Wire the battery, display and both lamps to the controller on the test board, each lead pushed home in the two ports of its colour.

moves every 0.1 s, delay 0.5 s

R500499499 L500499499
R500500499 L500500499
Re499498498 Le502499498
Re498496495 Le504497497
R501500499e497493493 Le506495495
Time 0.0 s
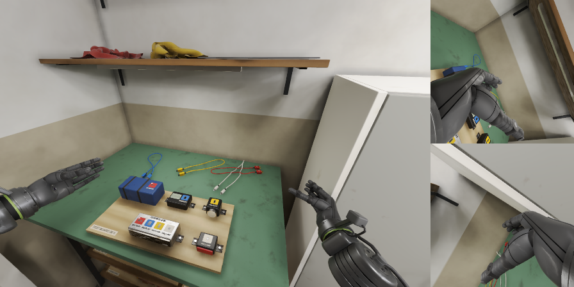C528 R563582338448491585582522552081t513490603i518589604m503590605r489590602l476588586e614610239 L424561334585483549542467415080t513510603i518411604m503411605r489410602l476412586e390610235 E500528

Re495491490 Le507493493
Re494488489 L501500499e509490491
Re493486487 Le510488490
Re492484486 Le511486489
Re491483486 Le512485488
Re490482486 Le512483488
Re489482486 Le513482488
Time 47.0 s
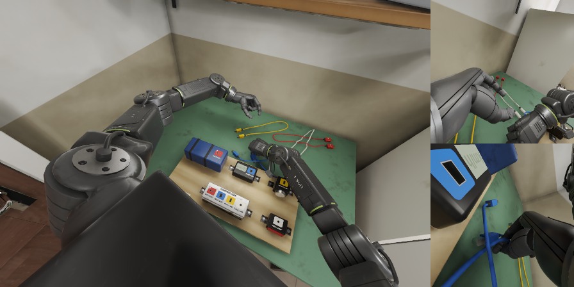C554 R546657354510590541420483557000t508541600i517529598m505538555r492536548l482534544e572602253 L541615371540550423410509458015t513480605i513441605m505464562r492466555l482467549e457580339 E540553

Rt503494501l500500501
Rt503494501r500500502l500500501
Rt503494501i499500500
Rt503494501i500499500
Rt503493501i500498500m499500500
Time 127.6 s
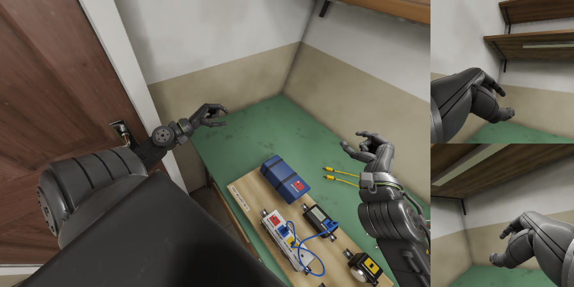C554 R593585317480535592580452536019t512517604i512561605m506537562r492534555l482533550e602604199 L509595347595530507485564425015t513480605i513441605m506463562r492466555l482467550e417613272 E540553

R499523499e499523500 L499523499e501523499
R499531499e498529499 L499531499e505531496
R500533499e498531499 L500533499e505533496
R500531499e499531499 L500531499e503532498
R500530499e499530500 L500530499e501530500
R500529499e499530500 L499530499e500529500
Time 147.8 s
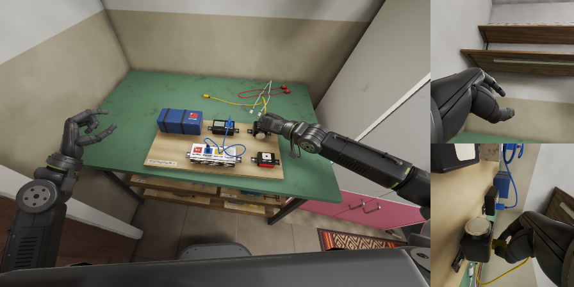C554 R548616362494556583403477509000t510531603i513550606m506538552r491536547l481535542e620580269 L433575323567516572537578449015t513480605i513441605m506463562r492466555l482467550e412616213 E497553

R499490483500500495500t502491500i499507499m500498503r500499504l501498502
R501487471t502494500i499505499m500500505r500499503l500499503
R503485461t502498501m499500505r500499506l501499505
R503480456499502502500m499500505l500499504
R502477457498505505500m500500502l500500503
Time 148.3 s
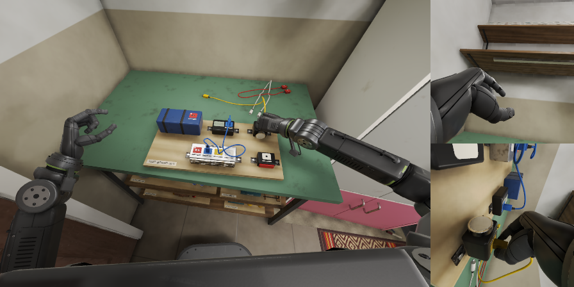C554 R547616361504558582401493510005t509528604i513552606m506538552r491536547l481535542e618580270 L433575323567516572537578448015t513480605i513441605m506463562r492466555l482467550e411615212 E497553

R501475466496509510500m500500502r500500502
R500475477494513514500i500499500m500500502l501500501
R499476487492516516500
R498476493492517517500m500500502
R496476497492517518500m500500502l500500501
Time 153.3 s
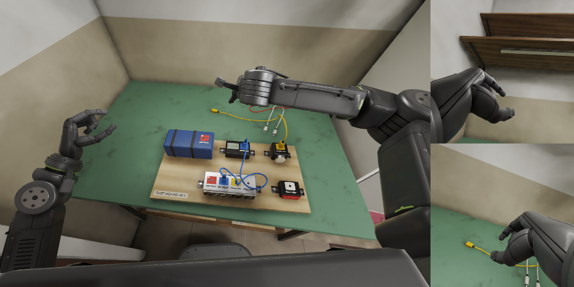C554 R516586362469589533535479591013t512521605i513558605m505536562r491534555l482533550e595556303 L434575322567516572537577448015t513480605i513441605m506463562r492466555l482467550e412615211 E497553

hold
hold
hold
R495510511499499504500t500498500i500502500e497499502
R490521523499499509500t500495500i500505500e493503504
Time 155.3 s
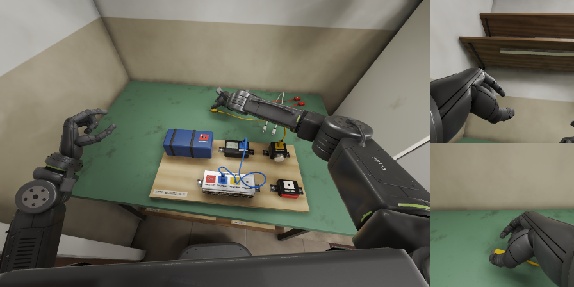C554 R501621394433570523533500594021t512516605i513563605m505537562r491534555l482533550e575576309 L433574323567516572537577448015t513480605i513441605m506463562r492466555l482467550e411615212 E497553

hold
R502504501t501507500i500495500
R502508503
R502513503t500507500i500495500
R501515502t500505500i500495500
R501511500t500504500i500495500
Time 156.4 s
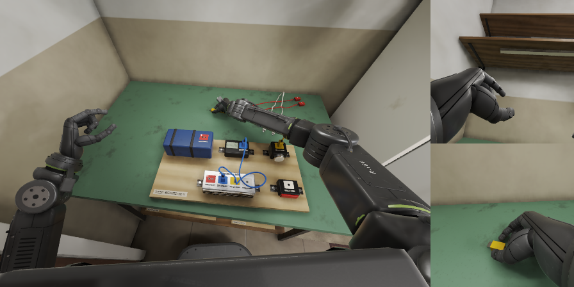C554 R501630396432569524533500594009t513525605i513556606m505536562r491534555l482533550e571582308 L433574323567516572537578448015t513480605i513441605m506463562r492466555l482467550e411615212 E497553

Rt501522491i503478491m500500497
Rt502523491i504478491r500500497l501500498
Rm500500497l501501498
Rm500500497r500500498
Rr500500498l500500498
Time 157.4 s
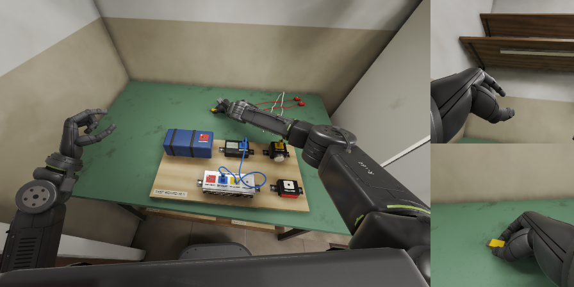C554 R502631396432569524533500594003t513528605i513551606m505537557r491534552l482534546e571582308 L433574323567516572537578449015t513480605i513441605m506463562r492466555l482467550e412615212 E497553

R504465492513486496500m500501498
R504467492516483495500t501514496i502486496r500501499l500501499e522484499
R503468492517482495500t502516494i503484494r500501499
R503468493518481495500t502518493i503482493
R503469492518481495500t502520492i503480492r500501499
R504469493518481494500t502522491i503479491
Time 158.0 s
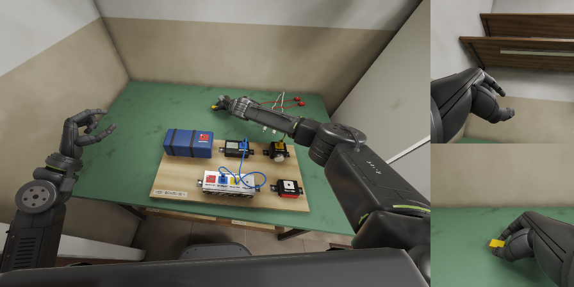C554 R502624395432569524528494596004t512528605i513552606m505537554r492535548l482535544e575581307 L433574323567516572537578449015t513480605i513441605m506463562r492466555l482467550e412615212 E497553

R504469492518482494500t502523491i504478491
R504469492518482494500
R504469490518482494500
R504470488518481494500
R505471486518481494500
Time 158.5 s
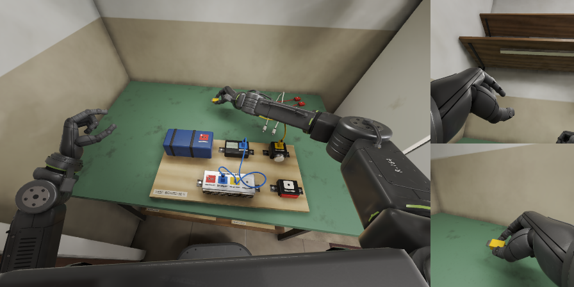C554 R503612392431569524503471596003t512528605i513551606m505538553r492536547l481535543e583575307 L433575323567516572537578449015t513480605i513441605m506463562r492466555l482467550e412615212 E497553

R505474483518481494500
R506477480518482494500
R506479477518482494500
R506482474518482494500
R506485472519482494500
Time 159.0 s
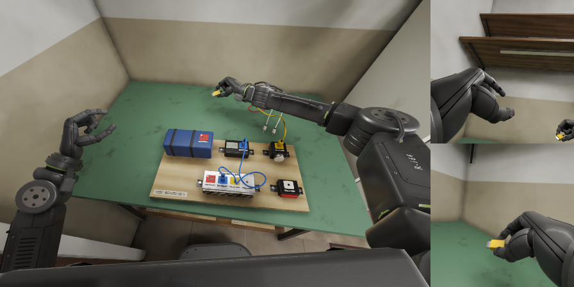C554 R505601389432569524478450583003t510529605i515551606m505538553r492536547l481535543e589568306 L433575323567516572537578449015t513480605i513441605m506463562r492466555l482467550e412615212 E497553

R506489470519481494500
R506492469518481495500
R506494469518481494500
R506495468518481494500
R506496468518482494500
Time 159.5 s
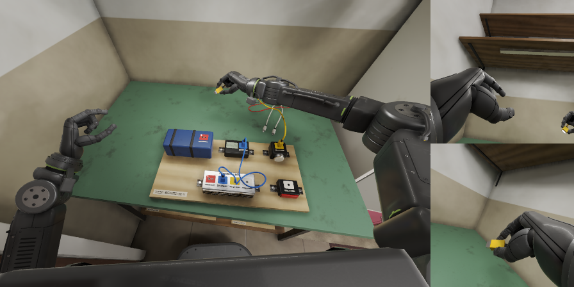C554 R507592381432569524455434561003t510529605i515551606m505538553r492536547l481535543e595562303 L433574323567516572537578449015t513480605i513441605m506463562r492466555l482467550e412615212 E497553

R506496468518482495500
R506496468518481495500
R506497468518481495500
R506497468518481494500
R506497468518481494500
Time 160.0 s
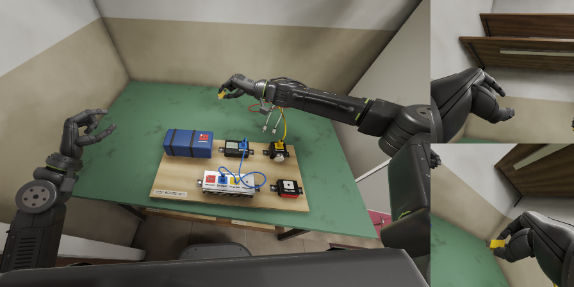C554 R509589370431568525438427530003t510529605i515551606m505538553r492536547l482535543e601561300 L433574323567516572537578448015t513480605i513441605m506463562r492466555l482467550e411615212 E497553

R506496468518481494500
R506496468518481495500
R506496468518481495500
R506496468517480495500
R506496467517480494500
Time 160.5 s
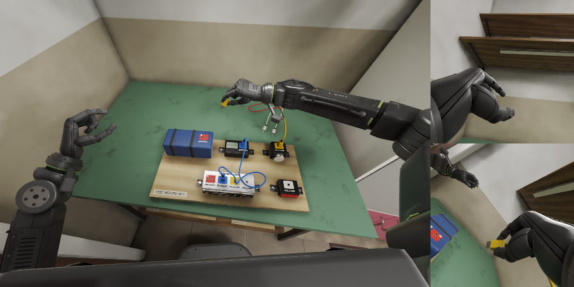C554 R511588358430567525430429496003t510529605i515551606m505538553r492536547l482535543e605560296 L433575323567516572537578448015t513480605i513441605m506463562r492466555l482467550e411615212 E497553

R506497467517480494500
R506497467517480495500
R506496468517480495500
R506496468517480495500
R506496467517479495500
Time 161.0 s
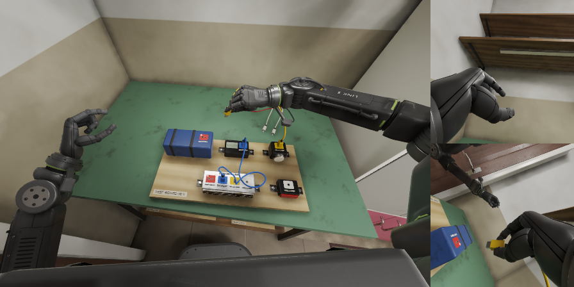C554 R514587345429566523430439462003t510529605i515551606m505538553r492536547l482535543e609558293 L433574323567516572537578449015t513480605i513441605m506463562r492466555l482467550e411615212 E497553

R506497467516479495500
R506498467516479495500
R506500467515479495500
R506503467515479494500
R505507468515479494500
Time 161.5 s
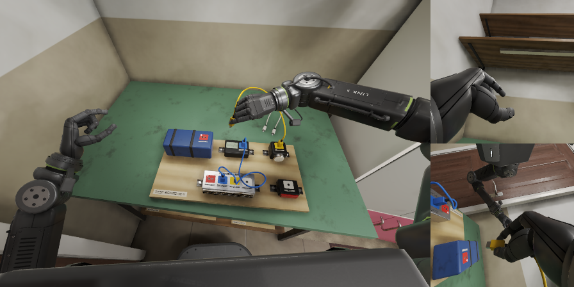C554 R516586333428567520441456433003t510529605i515551606m505538553r492536547l482535543e611555291 L433574323567516572537578449015t513480605i513441605m506463562r492466555l482467550e411615212 E497553

R505512470515478494500
R504517473514478494500
R503523477514478494500
R502527481513479495500
R502532483510484496500
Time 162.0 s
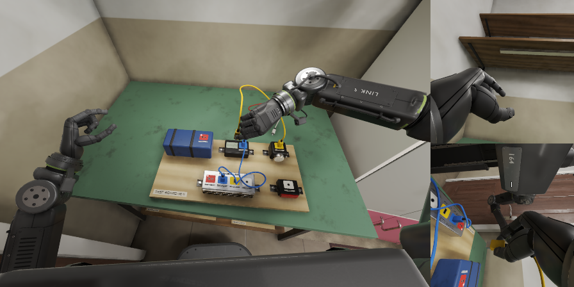C554 R519586320428568514460476412003t510529605i515551606m505538553r492536547l482535543e613552289 L433574323567516572537578449015t513480605i513441605m506463562r492466555l482467550e411615212 E497553

R502533484
R501526488
hold
Rt504519493i501480492
Rt504513496i501486495
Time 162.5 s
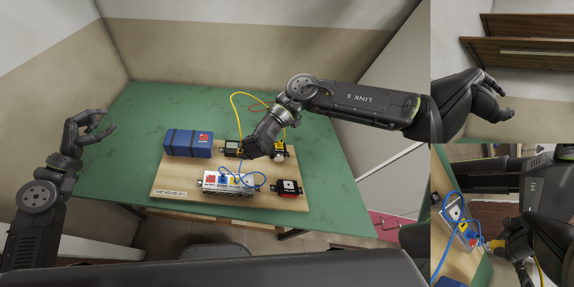C554 R520593312430571508483494402003t510529605i515551606m505538553r492536547l482535543e612552290 L433575323567516572537578449015t513480605i513441605m506463562r492466555l482467550e411615212 E497553

Rt504512497i502488496
hold
hold
hold
hold
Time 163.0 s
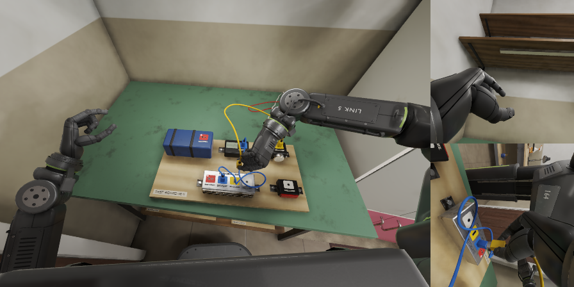C554 R520602308430572505492499400003t510529605i513551606m505538553r492536547l482535543e611555290 L433574323567516572537578448015t513480605i513441605m506463562r492466555l482467550e411615212 E497553

hold
hold
hold
hold
R500508498
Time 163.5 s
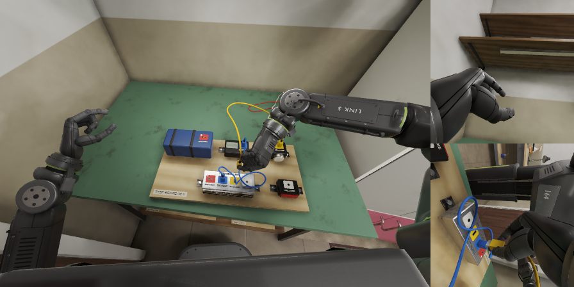C554 R520602308431572505492499400004t512528605i513551606m505538553r492536547l482535543e611555290 L433575323567516572537578449015t513480605i513441605m506463562r492466555l482467550e411615212 E497553

R499517497
R497523493499501500500
R496523490
R495517486499501500500
R495511484
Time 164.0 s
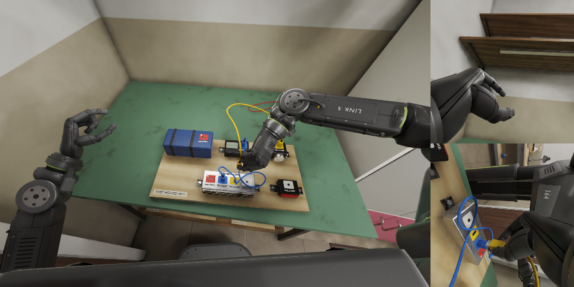C554 R520602308431572505492499400004t512528605i513551606m505538553r492536547l482535543e611555290 L433575323567516572537578449015t513480605i513441605m506463562r492466555l482467550e411615212 E497553

R497506488500501500500
R498502492
hold
hold
hold
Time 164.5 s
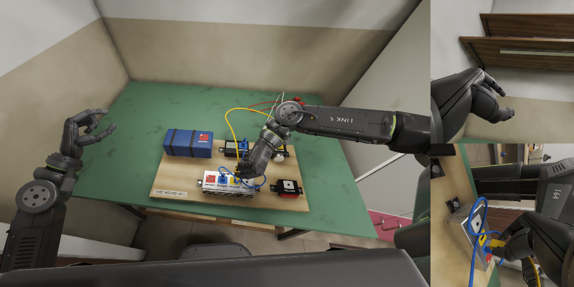C554 R519610305431572505491498400004t512528605i513551606m505538553r492536547l482535543e611558291 L433575323567516572537578448015t513480605i513441605m506463562r492466555l482467550e411615212 E497553

hold
hold
hold
R501501499501500500500
R501503500502500500500
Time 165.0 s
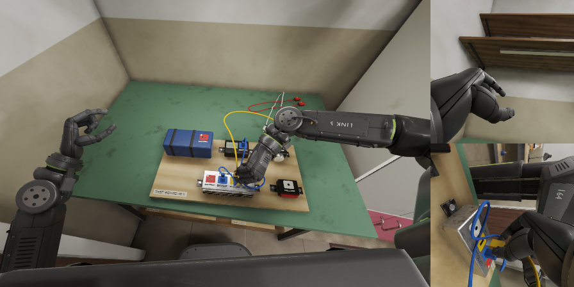C554 R518611302431572506490498401004t512528605i513551606m505538553r492536547l482535543e611559290 L433575323567516572537578448015t513480605i513441605m506463562r492466555l482467550e411615212 E497553

R501506499
R500508499
R500508499
R500508499e498501502
Re497498503
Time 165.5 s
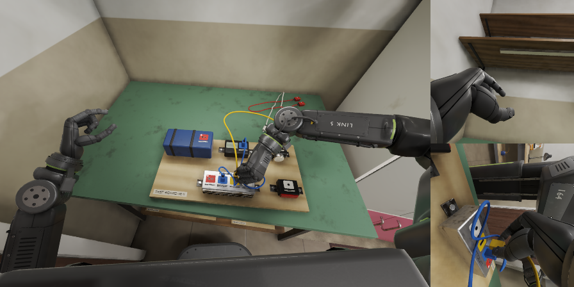C554 R519611302431572506490498401004t512528605i513551606m505538553r492536547l482535543e611559290 L433575323567516572537578448015t513480605i513441605m506463562r492466555l482467550e411615212 E497553

hold
hold
Rt502515495i502486495
Rt503517494i503484494
Rt503519493i503482493
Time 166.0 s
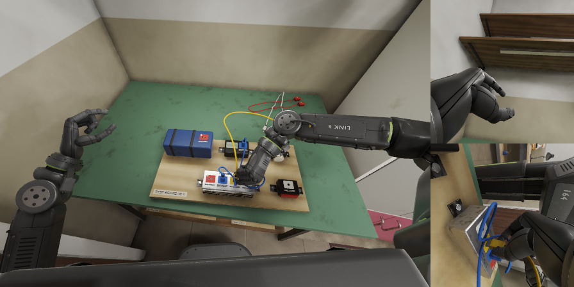C554 R519614302431572507490500401004t512528605i513551606m505538553r492536547l482535543e611560290 L433575323567516572537578448015t513480605i513441605m506463562r492466555l482467550e411615212 E497553

Rt503523491i504478491
R500502501495500500500t504529487i505472487
R500503502491500501500i506471486
R500504503487500501500t505529487
R500505503487500501500
R500506503488500501500
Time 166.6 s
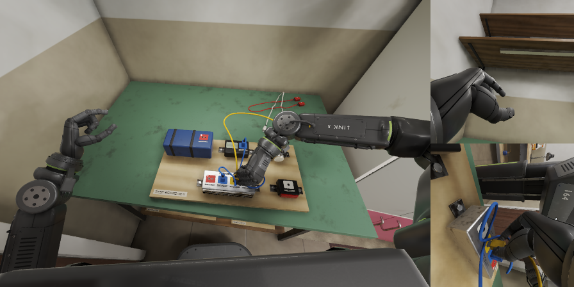C554 R519614302431572507490500401003t512529605i513551606m505538553r492536547l482535543e611559290 L433575323567516572537578449015t513480605i513441605m506463562r492466555l482467550e412616212 E497553

R500506502490500501500
R500507502492500501500
R499507501494500500500
R499508501
R499508500
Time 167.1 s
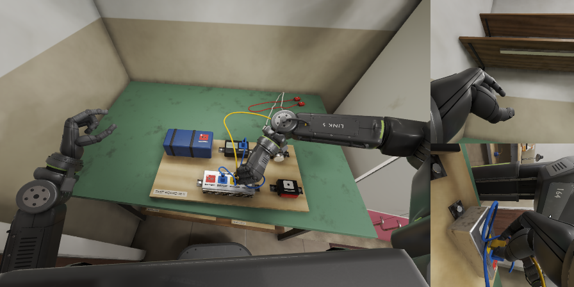C554 R519615303430571499490489401003t511529605i513551606m505538553r492536547l482535543e609561292 L433575323567516572537578448015t513480605i513441605m506463562r492466555l482467550e411616212 E497553

R499508500
hold
hold
hold
hold
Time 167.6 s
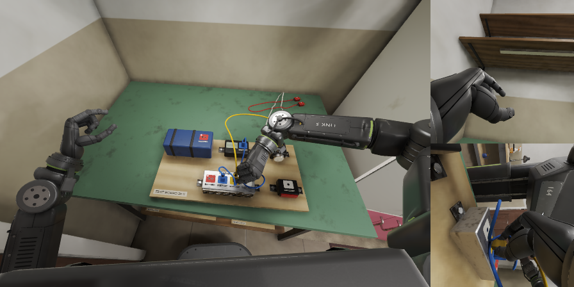C554 R519616304429570491490478403002t509531604i513552606m505538553r492536547l482535543e607564294 L433575323567516572537578449015t513480605i513441605m506463562r492466555l482467550e411616213 E497553

hold
hold
hold
R499503499504501500500t508525489i506469486
R498501498508501499500t507516493i504478491m500500502r500499501l501499502
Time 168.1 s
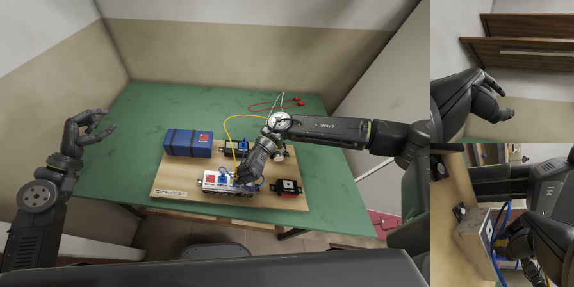C554 R519617304429570490491477403001t508532604i512554607m505538553r492536547l482535543e607564294 L433575323567516572537578449015t513480605i513441605m506463562r492466555l482467550e411616213 E497553

R498500497512500499500t505499499i501494497m500499506r500498505l500499503
R498499496515500498500t505488501i500504499m500500506r500499505l501498506
R500499496515500498500t504487501i500506499m500500504r500499504
R503497496514500498500t503488501i500506500l500499504
R509494497510500499500t501495500m500500502r500500502
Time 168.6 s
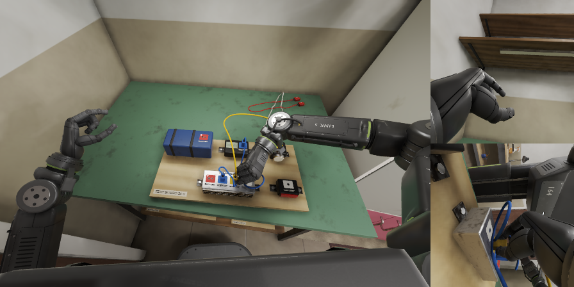C554 R519617304429570491490478403001t508532604i512554607m505538553r492536547l482535543e607564294 L433575323567516572537578449015t513480605i513441605m506463562r492466555l482467550e411616213 E497553

R516489499t500499500r500500502l500500501
R522478499t500501500
R526467498m500500502r500500502
R528458499498502501500
R530455500495505503500i500499500
